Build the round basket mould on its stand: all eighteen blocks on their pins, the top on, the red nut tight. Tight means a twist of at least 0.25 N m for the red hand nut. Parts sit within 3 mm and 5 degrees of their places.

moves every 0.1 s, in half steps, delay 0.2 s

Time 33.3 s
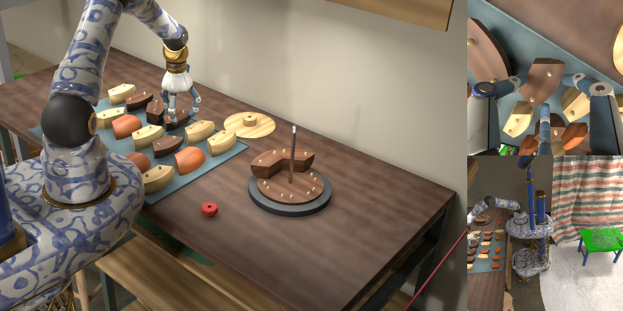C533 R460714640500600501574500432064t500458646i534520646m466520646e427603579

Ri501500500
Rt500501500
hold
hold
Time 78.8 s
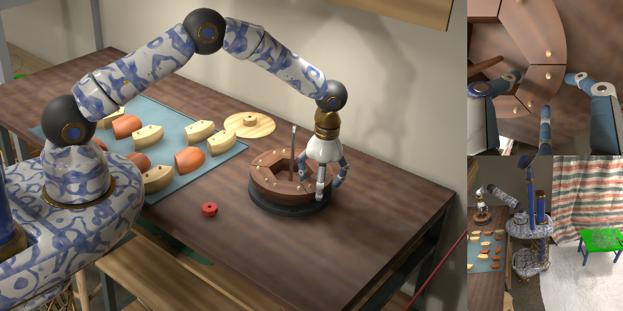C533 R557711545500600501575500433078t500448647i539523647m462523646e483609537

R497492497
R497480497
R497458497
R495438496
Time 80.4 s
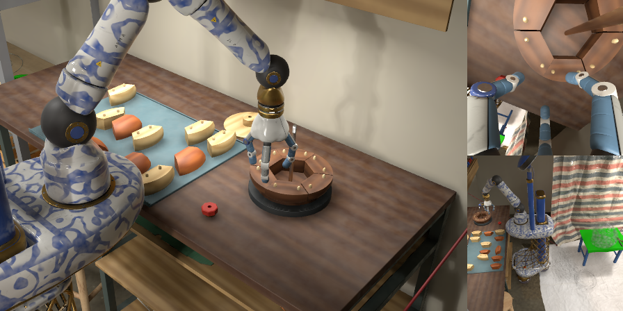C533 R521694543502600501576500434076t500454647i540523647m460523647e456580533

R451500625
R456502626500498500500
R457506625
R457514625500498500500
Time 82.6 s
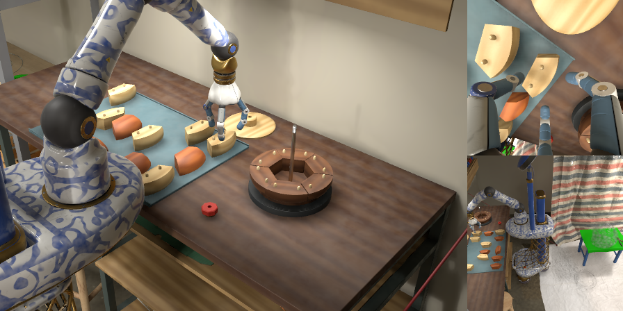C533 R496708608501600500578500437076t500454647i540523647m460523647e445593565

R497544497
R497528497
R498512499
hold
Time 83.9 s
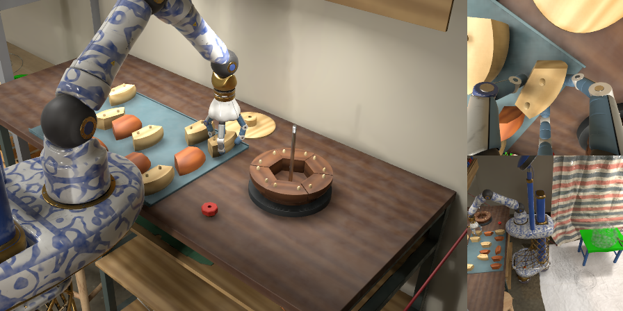C533 R496719608501600500578500437060t500460646i532519646m469519645e449600569

R500496497i491488496
R500484497t500519495i491487496m509487496
R500470497t500518496
R498444496i492486496m508486496
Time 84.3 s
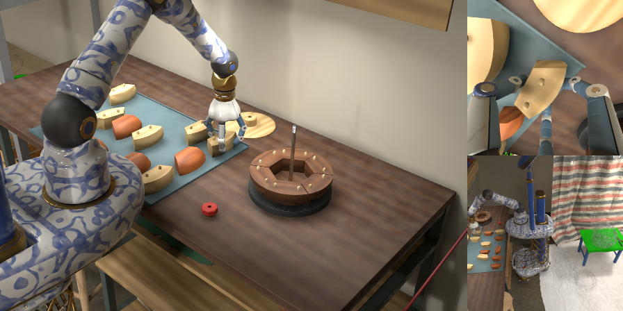C533 R496719608501600500578500437054t500460646i526519645m474519645e449599568

R504422495
R522420487498498499500
R545432479498496499500i493486496m507486496
R576446468500490500500
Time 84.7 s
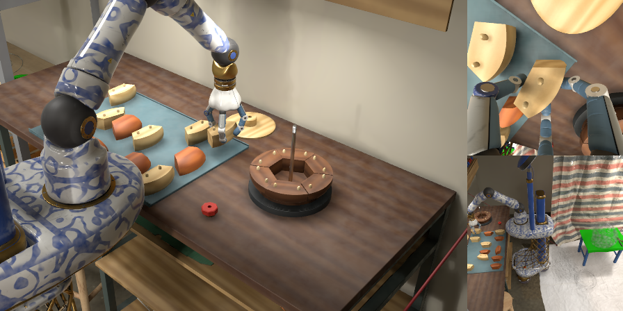C533 R497709608501600501578500437054t500459647i526517645m473517645e446594565

R602454457500486500500
R619468450500482500500t500520495i494486497m506487497
R624478447500478500500
R624488447500476500500
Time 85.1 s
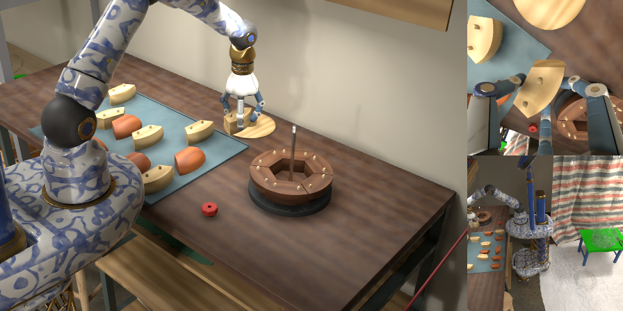C533 R511696602501600500582499442054t500458647i527517645m473517645e451592559

R624490444501476498500i495486496m505486496
R621492441501476498500
R616492437501476498500
R608492422501478498500i496486496m504486496
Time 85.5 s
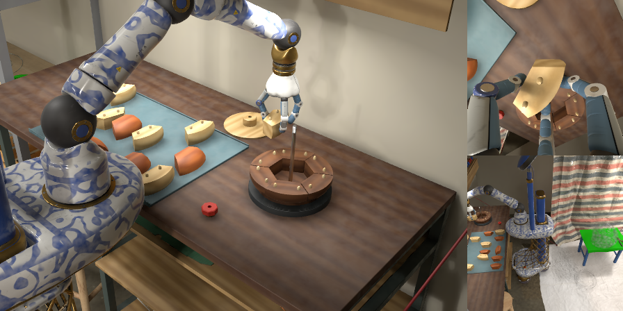C533 R537692591501600500590499457054t500458647i527516646m473517645e467601554

R592494408501478498500
R560494398501482498500
R530494399500486497500
R505492416500492497500
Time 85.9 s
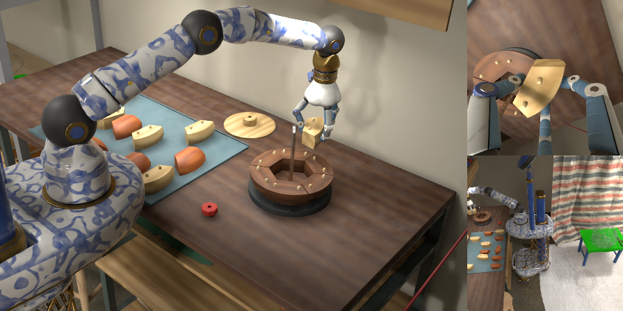C533 R561691576501600500596500472054t500458647i527516645m473516645e483615545

R490494435498496499500
R487498460500498500500
R490498475
R492498488
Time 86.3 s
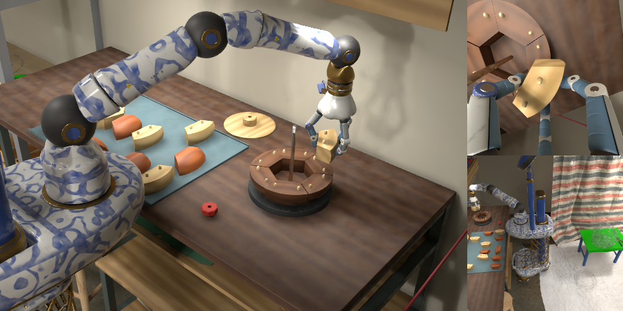C533 R564689558501600500598499479054t500458647i527516645m473516645e484610537

hold
hold
hold
R495512496500500503500
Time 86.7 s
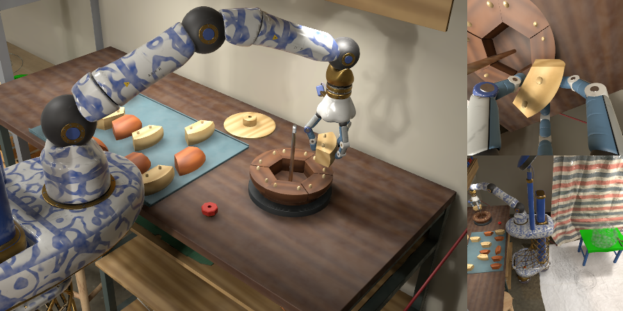C533 R563689555501600501598499480054t500458647i527516645m473516645e483608536

R495526496499500504500
R498544496499500504500
R497550497
R496544499
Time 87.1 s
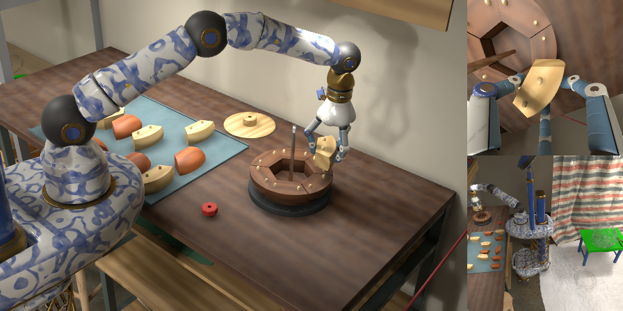C533 R563693555499600500598501480054t500458647i527516645m473516645e484610536

R494532498
R495522496
R495516496
R497512497
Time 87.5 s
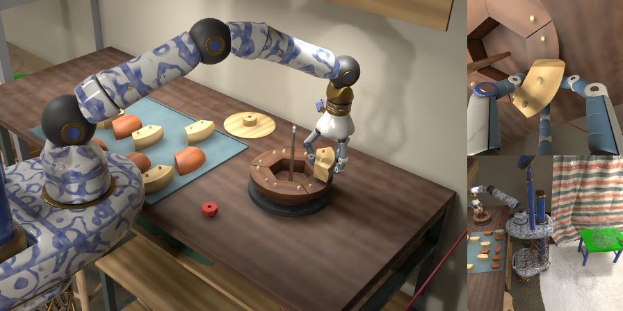C533 R563701555499600500598501480054t500458647i527516645m473516645e486615537

R496510499
R496506499
hold
R495502496
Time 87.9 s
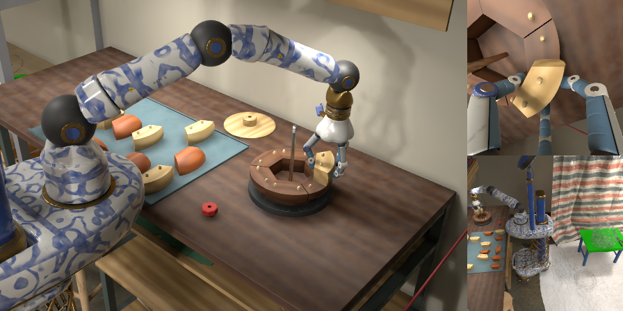C533 R564704555499600500598501480054t500458647i527516645m473516645e487616537

hold
Rt500516496i495494498m505494498
Rt500506499i499497499m501497499
Rt500499500i501500500m499500500
Rt500498500
Rt500498500i502500500m498500500
Rt500498500i503500500m497500500
Rt500495500i508503501m492503501
Rt500495500i512506501m488506501
Rt500498500i509505501m491505501
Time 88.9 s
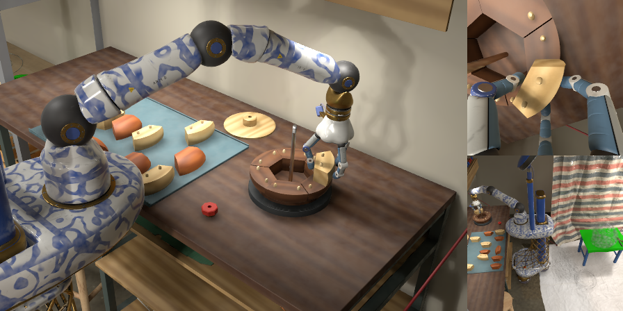C533 R564704555499600500598501480059t500454647i529518645m471518645e487616537

Rt500502500
Rt500504499
Rt500503500
R496496499
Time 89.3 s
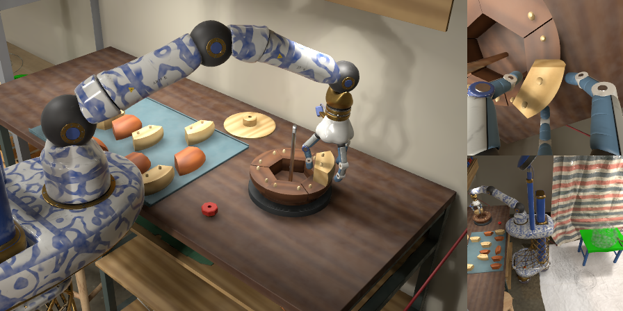C533 R564704555499600500598501480076t500452647i539523647m461523646e487616537

R496486499
R497472497
R497454500
R501442508
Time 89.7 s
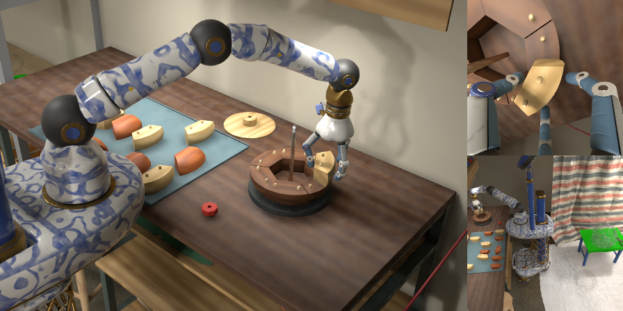C533 R564702555499600500598501480075t500454647i539523647m461523646e487615537

R502450528
R500470551500502500500
R487488579500506500500
R467496599500510500500
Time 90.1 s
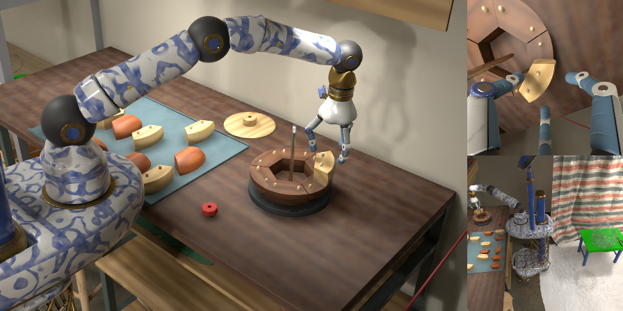C533 R565692559499600500598501479075t500454647i539523647m461523646e486614537

R438500600500516500500
R414500592500520500500
R394498578500522497500
R385500570500522497500
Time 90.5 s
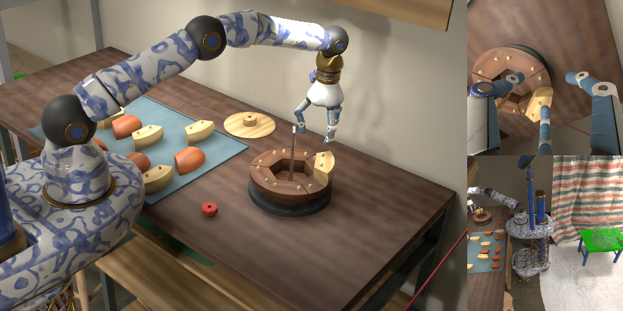C533 R557691580499600500596501471075t500454647i539523647m461523646e483616546

R382500564501522498500
R382500564500520500500
R382504561500520500500
R381510560500522500500
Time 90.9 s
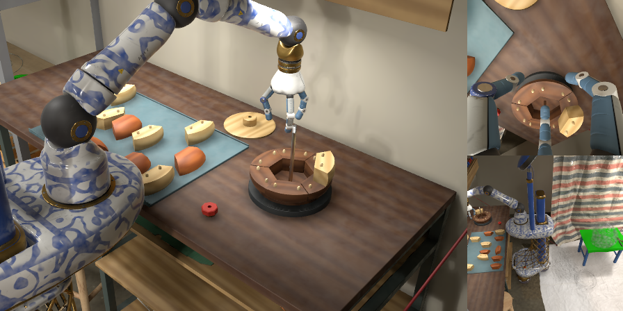C533 R534691595500600500590500456075t500454647i539523647m461523646e467601554

R382520556500522500500
R382528556500522500500
R384534553500520500500
R386534551500518500500
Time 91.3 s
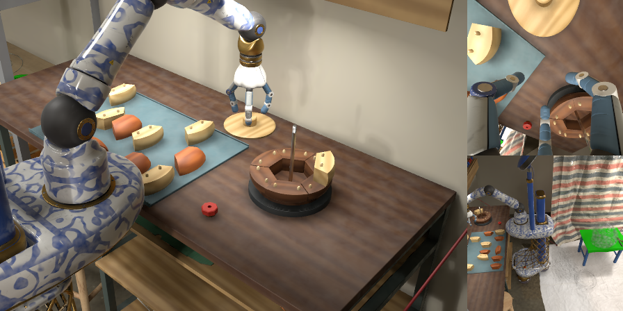C533 R510694608501600500582499443075t500454647i539523647m461523646e452594560

R394532545500514500500
R408528539500510500500
R430526529500506500500
R450524520
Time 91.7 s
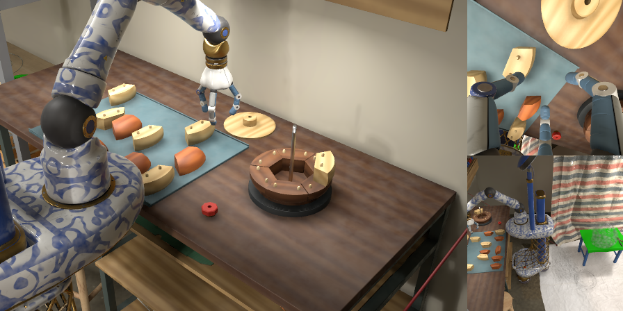C533 R488701618501600500574499433075t500454647i539523647m461523646e440592566

R471520509
R485514502
R493506499
R496502499
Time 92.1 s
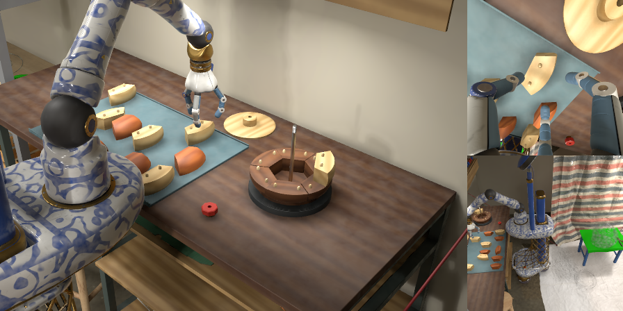C533 R479705623501600500573499432075t500454647i539523647m461523646e435594570

hold
hold
hold
R498516499502502501500
R498534499
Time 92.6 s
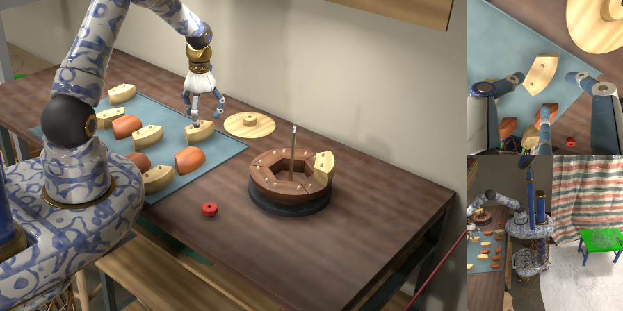C533 R478706623501600500573499432075t500454647i539523647m461523646e435594570

R498550499
R498556499
R500550497
R500536497
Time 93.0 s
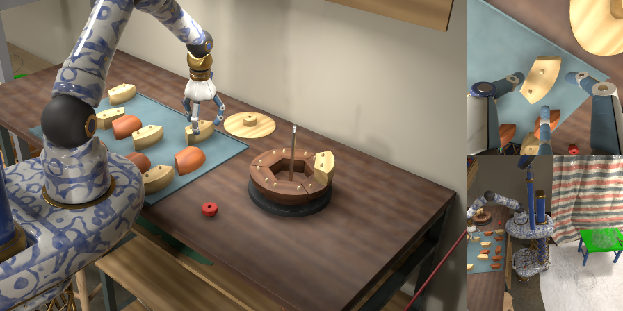C533 R478713623500600500573500431075t500454647i539523647m461523646e436597572

R498520496
R497506497
hold
hold
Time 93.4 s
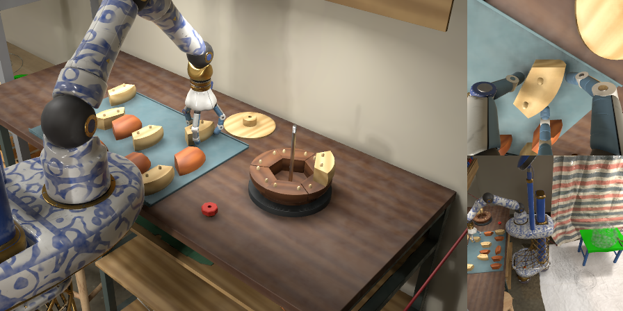C533 R479719623500600500573500431075t500454647i539523647m461523646e438601575

Rt500506500i495497500m505497500
Rt500511500i491495500m509495500
Rt500505499i494497499m505497499
Rt500507498i490494498m510494498
Rt500512496i484490495m516490495
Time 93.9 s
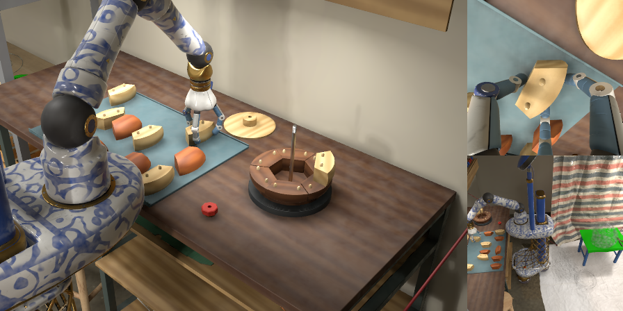C533 R479719623500600500573500431064t500460647i534520647m466520646e438601575

Rt500514496i485490495
Rt500519495i485488494m515489495
Rt500520495i489488496m511488496
R498490499i490487496m509487496
